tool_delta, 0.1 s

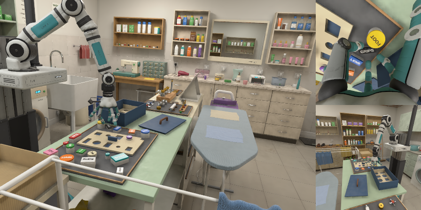R -270 462 1216, 1 100 -7, 63 5 78, 48, tips 0 -32 146, 112 -37 129, 19 25 146, -19 27 146, -113 -37 129. Base. Camera 519, 2 27 96, 100 -7 0

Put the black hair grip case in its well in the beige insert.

R501499500500500500497t500501500i500500500m499499500r501499500l500501500 B500500500
